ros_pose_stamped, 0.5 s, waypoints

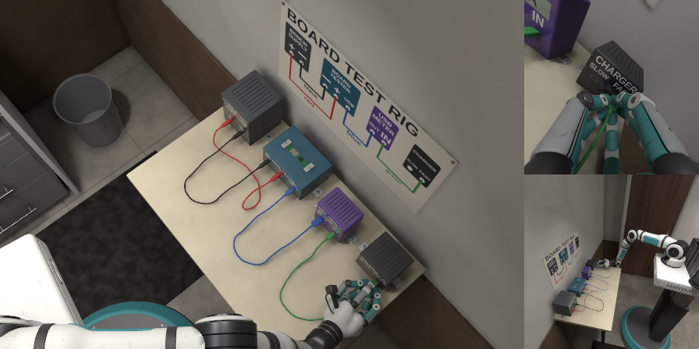R 732 -193 43, 92 24 -31, 16 -95 -25, 10, tips 0 -15 147, 12 -4 146, 9 11 147, -5 8 145, -9 -3 145. Base. Camera 385 -274 1369, 20 33 -92, 85 -53 -1
pose: {position: {x: 0.7322, y: -0.1928, z: 0.0432}, orientation: {x: -0.811, y: 0.007, z: -0.565, w: 0.152}}
gripper: {position: 0.0101}
thumb: {thumb_x: 0.0000, thumb_y: -0.0151, thumb_z: 0.1470}
index: {index_x: 0.0119, index_y: -0.0038, index_z: 0.1455}
middle: {middle_x: 0.0086, middle_y: 0.0111, middle_z: 0.1471}
ring: {ring_x: -0.0055, ring_y: 0.0085, ring_z: 0.1452}
little: {little_x: -0.0094, little_y: -0.0026, little_z: 0.1449}
base: {forward: 0.0000, left: 0.0000, turn_left: 0.000}

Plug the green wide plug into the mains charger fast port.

pose: {position: {x: 0.7344, y: -0.1929, z: 0.0415}, orientation: {x: -0.811, y: 0.008, z: -0.565, w: 0.151}}
gripper: {position: 0.0000}
thumb: {thumb_x: 0.0000, thumb_y: 0.0021, thumb_z: 0.1368}
index: {index_x: -0.0084, index_y: 0.0023, index_z: 0.1324}
middle: {middle_x: -0.0058, middle_y: -0.0079, middle_z: 0.1319}
ring: {ring_x: 0.0055, ring_y: -0.0078, ring_z: 0.1321}
little: {little_x: 0.0088, little_y: 0.0025, little_z: 0.1318}
base: {forward: 0.0002, left: 0.0000, turn_left: 0.000}
